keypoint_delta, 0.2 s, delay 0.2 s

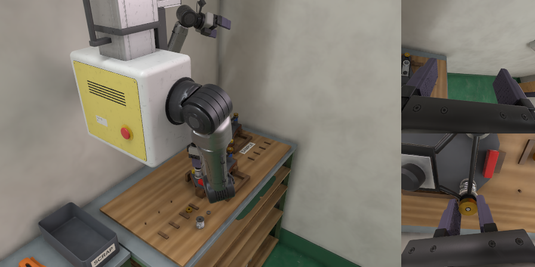R -21 819 1129, 0 100 0, -35 0 -94, 29. L 85 281 1381, 84 39 39, 54 -49 -68, 94. Base. Camera 972, -1 51 86, 100 1 0

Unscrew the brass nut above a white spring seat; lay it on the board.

R501500501485500489515500510 L500500500
